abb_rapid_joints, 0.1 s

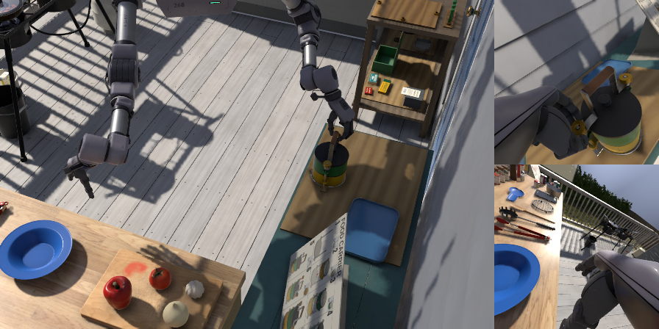R joints 53 6 33 -20 -109 142, 576 -420 261, 13 -3 -99, -84 -53 -9, 96, tips 15 -12 123, 26 105 124, 5 106 125, -16 106 122, -40 102 103. L joints -30 36 108 -1 -49 73, 342 471 152, 12 -13 -98, -73 -68 0, 24, tips 16 -28 124, 22 -67 125, 5 -67 125, -11 -40 60, -27 -37 55. Torso joints 708. Base. Camera 1771 -82 1500, -70 11 -71, 14 99 1
T_ROB_R: MoveAbsJ [52.7,6.0,33.5,-19.9,-108.6,141.7], vmax, fine, tool0;
T_ROB_R: g_MoveTo 96.0;
T_ROB_R: Set_thumb [15.0,-12.1,123.1];
T_ROB_R: Set_index [25.9,105.4,124.4];
T_ROB_R: Set_middle [5.0,106.3,125.3];
T_ROB_R: Set_ring [-16.1,106.2,121.7];
T_ROB_R: Set_little [-39.7,102.0,103.2];
T_ROB_L: MoveAbsJ [-30.4,36.1,108.2,-0.7,-49.1,73.5], vmax, fine, tool0;
T_ROB_L: g_MoveTo 24.4;
T_ROB_L: Set_thumb [16.2,-28.0,124.0];
T_ROB_L: Set_index [22.3,-67.5,125.0];
T_ROB_L: Set_middle [5.0,-67.4,124.9];
T_ROB_L: Set_ring [-11.4,-40.3,60.1];
T_ROB_L: Set_little [-27.1,-37.4,55.4];
Set_torso [708.1];
Set_base [0.0,0.0,0.0];

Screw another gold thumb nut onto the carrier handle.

T_ROB_R: MoveAbsJ [52.8,6.1,33.3,-19.9,-108.6,141.7], vmax, fine, tool0;
T_ROB_R: Set_thumb [15.0,-12.0,123.1];
T_ROB_L: MoveAbsJ [-21.2,23.6,106.4,-14.6,-71.0,91.2], vmax, fine, tool0;
T_ROB_L: g_MoveTo 27.3;
T_ROB_L: Set_thumb [16.3,-26.8,124.0];
T_ROB_L: Set_index [22.3,-68.0,124.8];
T_ROB_L: Set_middle [5.0,-68.5,124.9];
T_ROB_L: Set_ring [-11.4,-40.2,59.5];
T_ROB_L: Set_little [-27.0,-37.3,54.6];
